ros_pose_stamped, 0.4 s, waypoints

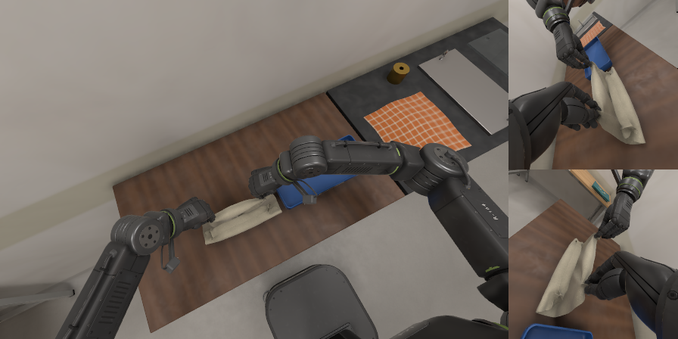R 495 46 109, 1 0 -100, 27 96 0, 0, tips 12 34 105, 18 43 106, 3 39 106, -10 38 102, -23 40 92. L 496 212 109, 1 0 -100, -26 97 0, 0, tips 12 -45 102, 19 -50 107, 4 -30 100, -10 -39 103, -23 -40 92. Base. Camera 331 117 720, 36 -12 -92, -43 -90 -5
right_pose: {position: {x: 0.4951, y: 0.0465, z: 0.1095}, orientation: {x: 0.137, y: 0.991, z: 0.001, w: 0.006}}
right_gripper: {position: 0.0000}
right_thumb: {thumb_x: 0.0119, thumb_y: 0.0340, thumb_z: 0.1048}
right_index: {index_x: 0.0176, index_y: 0.0429, index_z: 0.1058}
right_middle: {middle_x: 0.0033, middle_y: 0.0393, middle_z: 0.1060}
right_ring: {ring_x: -0.0103, ring_y: 0.0381, ring_z: 0.1021}
right_little: {little_x: -0.0233, little_y: 0.0398, little_z: 0.0920}
left_pose: {position: {x: 0.4965, y: 0.2121, z: 0.1092}, orientation: {x: -0.130, y: 0.992, z: 0.001, w: 0.007}}
left_gripper: {position: 0.0000}
left_thumb: {thumb_x: 0.0118, thumb_y: -0.0451, thumb_z: 0.1024}
left_index: {index_x: 0.0191, index_y: -0.0503, index_z: 0.1067}
left_middle: {middle_x: 0.0043, middle_y: -0.0298, middle_z: 0.1003}
left_ring: {ring_x: -0.0104, ring_y: -0.0386, ring_z: 0.1026}
left_little: {little_x: -0.0234, little_y: -0.0395, little_z: 0.0919}
base: {forward: 0.0000, left: 0.0000, turn_left: 0.000}

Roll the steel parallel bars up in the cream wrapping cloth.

right_pose: {position: {x: 0.4208, y: 0.0474, z: 0.0712}, orientation: {x: 0.136, y: 0.991, z: 0.000, w: 0.000}}
right_thumb: {thumb_x: 0.0193, thumb_y: 0.0754, thumb_z: 0.0761}
right_index: {index_x: 0.0155, index_y: 0.0184, index_z: 0.0925}
right_middle: {middle_x: 0.0046, middle_y: 0.0264, middle_z: 0.0980}
right_ring: {ring_x: -0.0105, ring_y: 0.0388, ring_z: 0.1020}
right_little: {little_x: -0.0232, little_y: 0.0402, little_z: 0.0920}
left_pose: {position: {x: 0.4213, y: 0.2132, z: 0.0722}, orientation: {x: -0.129, y: 0.992, z: 0.000, w: 0.002}}
left_thumb: {thumb_x: 0.0192, thumb_y: -0.0786, thumb_z: 0.0768}
left_index: {index_x: 0.0156, index_y: -0.0234, index_z: 0.0935}
left_middle: {middle_x: 0.0049, middle_y: -0.0269, middle_z: 0.0979}
left_ring: {ring_x: -0.0104, ring_y: -0.0394, ring_z: 0.1025}
left_little: {little_x: -0.0233, little_y: -0.0403, little_z: 0.0919}
base: {forward: 0.0000, left: 0.0001, turn_left: 0.000}
